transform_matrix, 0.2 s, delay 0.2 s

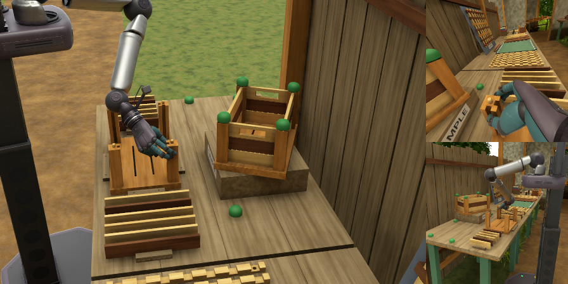R 358 -353 138, 70 -22 -68, -30 -95 1, 26, tips 18 26 124, 25 67 125, 7 67 125, -10 43 56, -22 42 51. Base. Camera -93 -1647 977, 36 78 -51, 91 -42 1
matrix: 0.654 -0.299 0.695 0.358 -0.198 -0.954 -0.223 -0.353 0.730 0.008 -0.683 0.138; gripper: 0.026; thumb: 0.018 0.026 0.124; index: 0.025 0.067 0.125; middle: 0.007 0.067 0.125; ring: -0.010 0.043 0.056; little: -0.022 0.042 0.051
base: 0.000 0.000 0.000

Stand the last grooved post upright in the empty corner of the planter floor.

matrix: 0.656 -0.297 0.694 0.358 -0.199 -0.955 -0.220 -0.352 0.728 0.006 -0.686 0.134; gripper: 0.022; index: 0.025 0.068 0.125; middle: 0.007 0.068 0.125; little: -0.021 0.042 0.051
